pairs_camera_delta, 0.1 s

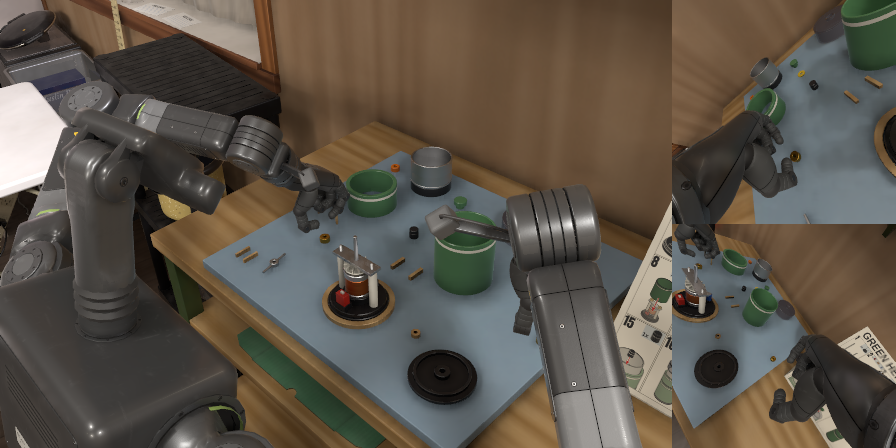R 221 98 797, 5 80 59, 33 -57 75, 27, tips 16 18 107, 16 78 108, 6 43 74, -10 40 66, -21 39 59. L -22 1 1181, 6 81 59, -74 43 -52, 12, tips 18 -28 106, 17 -67 107, 6 -44 74, -10 -40 66, -21 -39 60. Base. Camera 745, -6 -81 -59

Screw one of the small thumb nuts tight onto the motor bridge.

R: position x=+0 y=+0 z=+0 grip=-6 thumb thumb_x=+1 thumb_y=+4 thumb_z=-1 index index_x=+1 index_y=-4 index_z=+0 middle middle_x=+0 middle_y=+0 middle_z=+0 ring ring_x=+0 ring_y=+0 ring_z=+0 little little_x=+0 little_y=+0 little_z=+0 | L: position x=+1 y=+14 z=+10 rotation rx=+0.2 ry=+0.1 rz=+0.2 grip=-1 thumb thumb_x=+0 thumb_y=+0 thumb_z=-1 index index_x=+0 index_y=+0 index_z=+0 middle middle_x=+0 middle_y=+0 middle_z=+0 ring ring_x=+0 ring_y=+0 ring_z=+0 little little_x=+0 little_y=+0 little_z=+0 | base forward=+0 left=+0 turn_left=+0.0
